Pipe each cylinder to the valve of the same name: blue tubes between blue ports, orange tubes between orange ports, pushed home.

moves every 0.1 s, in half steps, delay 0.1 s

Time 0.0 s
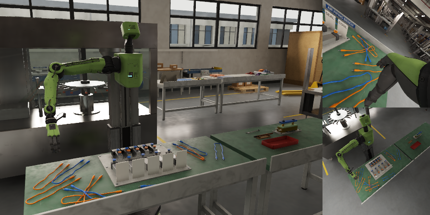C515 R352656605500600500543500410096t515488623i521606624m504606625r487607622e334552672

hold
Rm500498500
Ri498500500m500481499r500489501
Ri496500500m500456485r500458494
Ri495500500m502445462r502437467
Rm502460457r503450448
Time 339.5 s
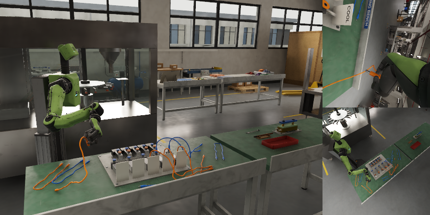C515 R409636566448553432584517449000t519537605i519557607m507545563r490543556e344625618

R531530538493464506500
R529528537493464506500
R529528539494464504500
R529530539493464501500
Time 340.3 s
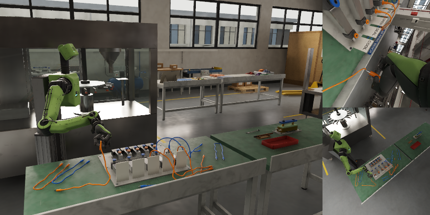C515 R423648582490542410598519498000t519537605i519557607m507545563r490543556e332632620

R524530544496464500500
R522530543495464498500
R521530542495464498500
R523530541495464496500
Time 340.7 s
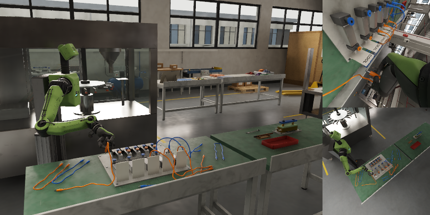C515 R429653590512538408596520521000t519537605i519557607m507545563r490543556e328633621

R525530537496464494500
R527530534495464491500
R526530525496468489500
R527528514497472488500
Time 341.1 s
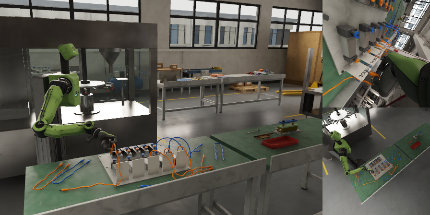C515 R436660599541533415586516548000t519537605i519557607m507545563r490543556e324636624

R528528501498476486500
R530528492498480484500
R527526484498486484500
R523524477499490487500
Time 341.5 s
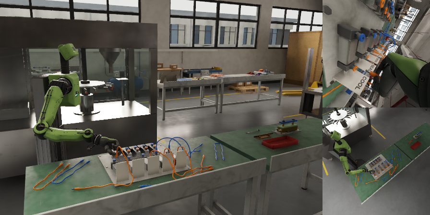C515 R443666599557525422579508561000t519537605i519557607m507545563r490543556e325641628

R519520478499494488500
R514514484500498491500
R507508490
hold
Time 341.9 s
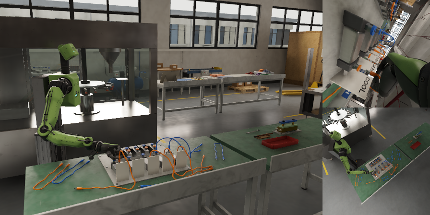C515 R447670595562520424577502564000t519537605i519557607m507545563r490543556e329644630

hold
hold
hold
hold
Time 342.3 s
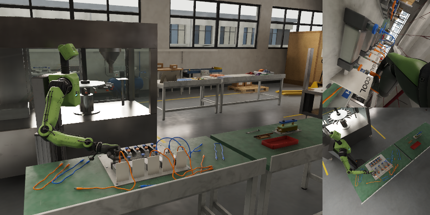C515 R447670594562520424577502563000t519537605i519557607m507545563r490543556e329644630

hold
hold
hold
hold
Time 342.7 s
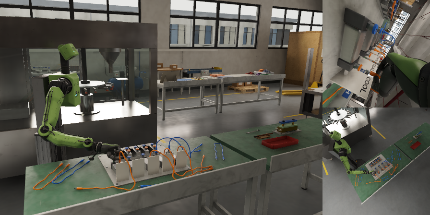C515 R447670594562520424577502563000t519537605i519557607m507545563r490543556e329644630

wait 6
R500504500499498497500
R498510499500496496500
R498512499500496496500
R498510499
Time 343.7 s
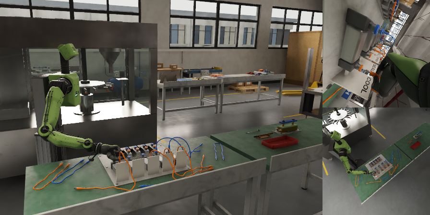C515 R447672594564519425576501565000t519538605i519557607m507545563r490543556e329644631

R500510500
R502510501
R500512500
R499512502
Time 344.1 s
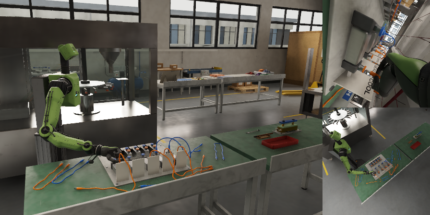C515 R447674594564519425576501565000t519538605i519557607m507545563r490543556e329645632

R499510502
R500512500
R501516498
hold
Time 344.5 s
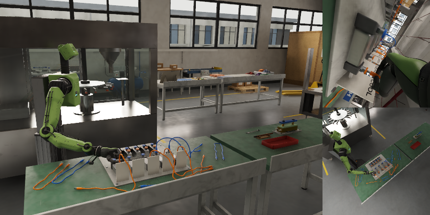C515 R447676595564518426576500565000t518538605i519557607m507545563r490543556e330646633

hold
hold
R499506497t505527480
hold
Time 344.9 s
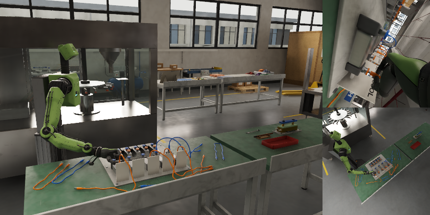C515 R446677594564518425576500565000t518538605i519557607m507545563r490543556e330646633

hold
hold
R500510496
R500514496
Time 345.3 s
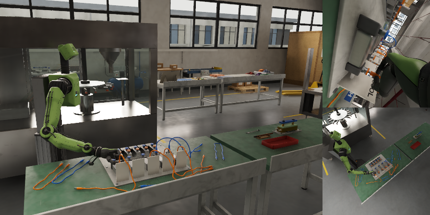C515 R446677594564518426576500565000t518538605i519557607m507545563r490543556e330646633

R498518495
R496520494
R497524492
R497526492501502503500
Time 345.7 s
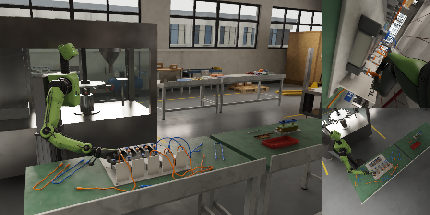C515 R446677594565517426575500566000t517538605i519557607m507545563r490543556e330647634

hold
hold
hold
hold
hold
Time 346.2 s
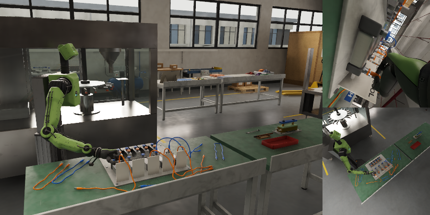C515 R446677594564518426576500565000t517538605i519557608m507545563r490543556e331647634

R497524492
R496528489
R496532489
R496534489
R495536487
R493540486
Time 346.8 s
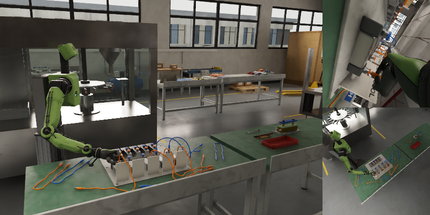C515 R446678594565517426575499566000t516539605i518558608m507545563r490543556e331647634

R493540486
hold
hold
hold
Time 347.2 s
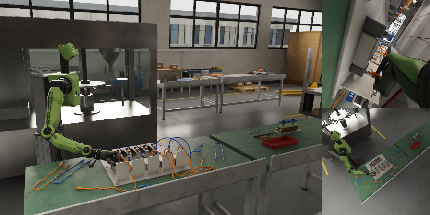C515 R446679594565517426576499566000t515539605i518559608m507545563r490543556e331648635

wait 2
R495522491506506507500
R499512493509510509500
R500506496506508507500
R501502498
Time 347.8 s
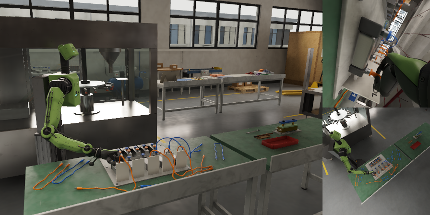C515 R446679594561523424578498563000t516539605i519558608m507545563r490543556e331647634

R501500498
hold
R499500497
R499500497500500500500
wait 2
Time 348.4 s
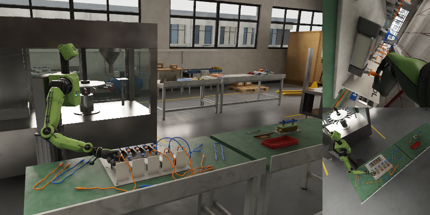C515 R446679594561523424578499562000t517539605i519558608m507545563r490543556e330647634

hold
Rt502514491i503484491
Rt500501500i500499500
Rt500499500i500501500
Rt500498500i500502500
Rt501497500i500503500
Rt501492501i500505500m500499503r500499502
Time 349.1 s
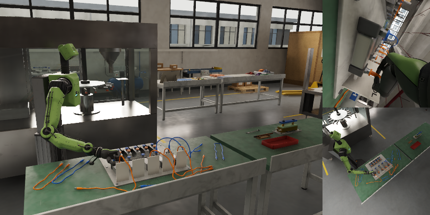C515 R446679594560524424578499562002t517536605i518562608m507545563r490543556e330647634

Ri499506500m500499506r500498506
Ri499503500m500500506r500497507
Ri499500500m500500506r500498506
Rm500500505r500499504
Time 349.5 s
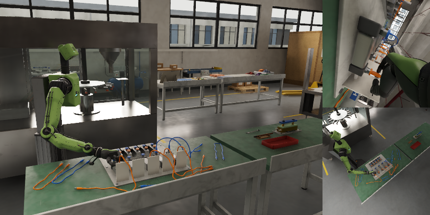C515 R446679593560524424578499562011t517529606i517566608m507544569r490540562e330647634

R497496507m500500504
R488488517501496503500r500500502
R479474523498492504500
R475458526496488505500
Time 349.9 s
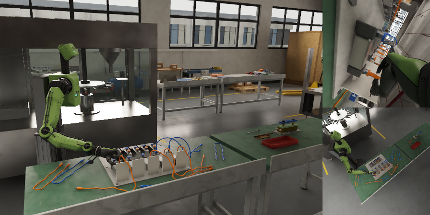C515 R444677596562525425577500564010t517529606i517565608m507544573r490540566e328646633

R478446525489484504500
R482440520485480504500
R486442516482480505500
R492446512482484505500
